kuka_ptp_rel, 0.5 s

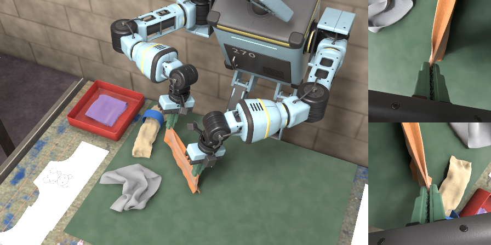R joints 123 35 -90 109 79 -97 24, 520 -162 963, 25 -16 -95, 72 -63 29, 3. L joints 122 8 -91 58 93 -75 -80, 660 3 961, 20 -22 -95, -73 62 -30, 3. Torso joints 393. Base. Camera 1406 369 2158, -58 -31 -75, -44 90 -3

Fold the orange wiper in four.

R: PTP_REL {A1 -1.01, A2 -1.76, A3 -1.82, A4 3.85, A5 -4.02, A6 -0.96, A7 5.51}
R: GRIP(0.0)
L: PTP_REL {A1 -1.54, A2 6.43, A3 -0.65, A4 11.73, A5 -3.87, A6 4.85, A7 5.99}
L: GRIP(0.0)
